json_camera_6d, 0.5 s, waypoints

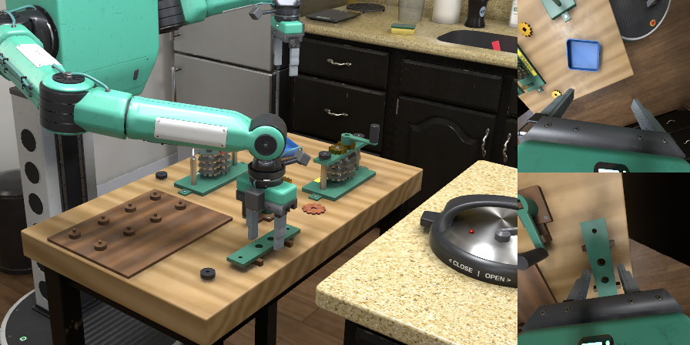R 13 126 1393, -1 91 41, 78 26 -57, 52. L 70 -280 1897, -1 92 38, -31 -37 88, 110. Base. Camera 699, 1 -92 -40
{"right": {"position": [0.013, 0.126, 1.393], "rotation": [0.628, -0.312, 0.713, 0.778, 0.260, -0.572], "gripper": 0.052}, "left": {"position": [0.070, -0.280, 1.897], "rotation": [-0.951, 0.109, -0.288, -0.308, -0.368, 0.877], "gripper": 0.110}, "base": [0.000, 0.000, 0.000]}

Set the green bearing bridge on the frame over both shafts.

{"right": {"position": [0.014, 0.131, 1.396], "rotation": [0.628, -0.307, 0.715, 0.778, 0.254, -0.574], "gripper": 0.052}, "left": {"position": [0.070, -0.280, 1.897], "rotation": [-0.951, 0.109, -0.288, -0.308, -0.367, 0.878], "gripper": 0.110}, "base": [0.000, 0.000, 0.000]}
